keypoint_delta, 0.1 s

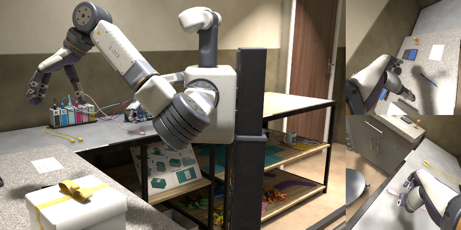R -174 405 1593, 16 97 -16, -69 0 -73, 9, tips 18 30 106, 18 65 107, 7 43 74, -10 40 66, -21 39 60. L -290 143 817, 0 100 0, 99 0 -11, 96, tips 15 12 123, 21 -106 124, 4 -106 125, -13 -107 122, -28 -104 102. Base. Camera 458, 0 22 98, 100 0 0

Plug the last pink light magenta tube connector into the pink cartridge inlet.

R495518505520494487513494481t500499500i500500500m500500500r500500500l500500499 L499500500 B500500500
